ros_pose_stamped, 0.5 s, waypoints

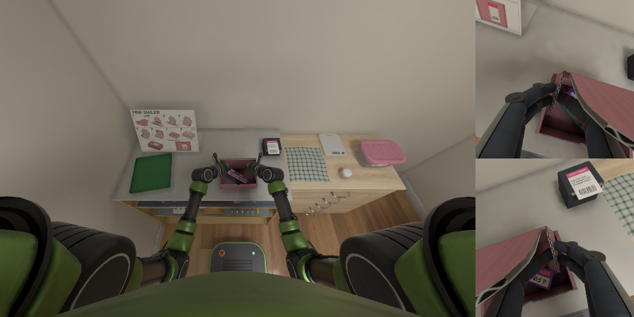R 566 -101 1020, 60 -7 -80, -21 -97 -7, 0, tips 0 -7 144, 12 6 146, -12 9 146. L 565 102 1020, 60 7 -80, 21 -98 7, 0, tips 0 8 145, 12 -5 146, -12 -9 147. Base. Head 0 57. Camera 103 0 1824, 54 0 -84, 0 -100 0
right_pose: {position: {x: 0.5657, y: -0.1015, z: 1.0205}, orientation: {x: 0.942, y: -0.112, z: 0.316, w: 0.000}}
right_gripper: {position: 0.0000}
right_thumb: {thumb_x: 0.0000, thumb_y: -0.0068, thumb_z: 0.1443}
right_index: {index_x: 0.0115, index_y: 0.0063, index_z: 0.1457}
right_middle: {middle_x: -0.0115, middle_y: 0.0091, middle_z: 0.1463}
left_pose: {position: {x: 0.5650, y: 0.1024, z: 1.0201}, orientation: {x: -0.942, y: -0.111, z: -0.318, w: 0.000}}
left_gripper: {position: 0.0000}
left_thumb: {thumb_x: 0.0000, thumb_y: 0.0076, thumb_z: 0.1446}
left_index: {index_x: 0.0115, index_y: -0.0051, index_z: 0.1458}
left_middle: {middle_x: -0.0115, middle_y: -0.0090, middle_z: 0.1468}
base: {forward: 0.0000, left: 0.0000, turn_left: 0.000}
head: {pan: 0.001, tilt: 1.000}

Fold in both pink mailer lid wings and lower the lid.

right_pose: {position: {x: 0.5630, y: -0.0990, z: 1.0185}, orientation: {x: 0.932, y: -0.145, z: 0.332, w: -0.003}}
right_thumb: {thumb_x: 0.0000, thumb_y: 0.0074, thumb_z: 0.1373}
right_index: {index_x: 0.0115, index_y: -0.0045, index_z: 0.1407}
right_middle: {middle_x: -0.0115, middle_y: -0.0072, middle_z: 0.1387}
left_pose: {position: {x: 0.5630, y: 0.0985, z: 1.0180}, orientation: {x: -0.932, y: -0.148, z: -0.331, w: -0.003}}
left_thumb: {thumb_x: 0.0000, thumb_y: -0.0080, thumb_z: 0.1368}
left_index: {index_x: 0.0115, index_y: 0.0049, index_z: 0.1407}
left_middle: {middle_x: -0.0115, middle_y: 0.0084, middle_z: 0.1389}
base: {forward: 0.0000, left: -0.0001, turn_left: 0.000}
head: {pan: 0.003, tilt: 1.000}
